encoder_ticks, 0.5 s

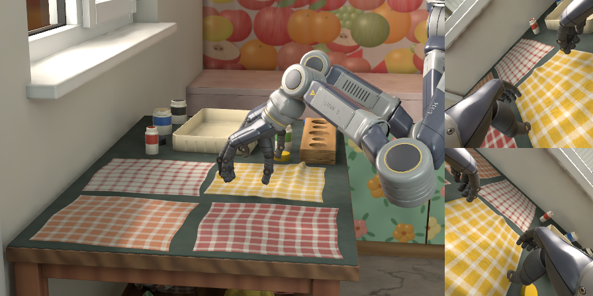R joints -64 40 57 101 -32 -82 -9, 517 -60 817, 2 0 -100, 100 5 2, 59, tips 15 10 124, 21 84 126, 4 84 125, -12 84 122, -28 86 110. L joints 43 53 -75 102 33 -78 34, 531 131 817, 1 0 -100, -98 21 -1, 59, tips 14 -10 124, 21 -84 126, 4 -84 125, -12 -84 122, -28 -85 110. Torso joints 479. Base. Camera 400 1603 1278, 12 -96 -26, -99 -13 0
1325,2504,2696,3196,1682,1120,1950,59,15,10,124,21,84,126,4,84,125,-12,84,122,-28,86,110,2537,2653,1199,3203,2427,1165,2435,59,14,-10,124,21,-84,126,4,-84,125,-12,-84,122,-28,-85,110,479,0,0,2048

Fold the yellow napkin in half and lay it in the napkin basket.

1252,2454,2726,3258,1690,1104,1977,59,15,10,125,21,84,126,4,83,125,-13,84,122,-28,85,110,2588,2613,1164,3272,2397,1144,2443,59,14,-9,124,22,-84,126,4,-84,125,-12,-84,122,-28,-85,110,479,0,0,2048
